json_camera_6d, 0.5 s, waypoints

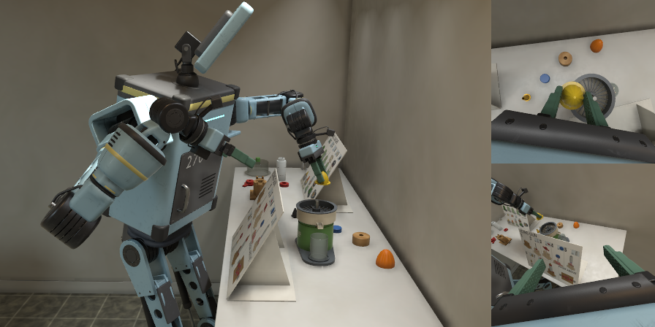R -22 -16 1157, 70 43 57, 53 22 -82, 110. L 265 47 1640, 39 92 6, -40 23 -89, 40. Base. Camera 714, 1 -96 -26
{"right": {"position": [-0.022, -0.016, 1.157], "rotation": [0.480, -0.874, 0.072, 0.531, 0.224, -0.817], "gripper": 0.110}, "left": {"position": [0.265, 0.047, 1.640], "rotation": [0.826, -0.326, -0.460, -0.404, 0.227, -0.886], "gripper": 0.040}, "base": [0.000, 0.000, 0.000]}

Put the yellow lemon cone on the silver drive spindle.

{"right": {"position": [-0.022, -0.016, 1.157], "rotation": [0.480, -0.874, 0.072, 0.531, 0.224, -0.817], "gripper": 0.110}, "left": {"position": [0.238, 0.088, 1.588], "rotation": [0.790, -0.308, -0.530, -0.483, 0.221, -0.848], "gripper": 0.001}, "base": [0.000, 0.000, 0.000]}
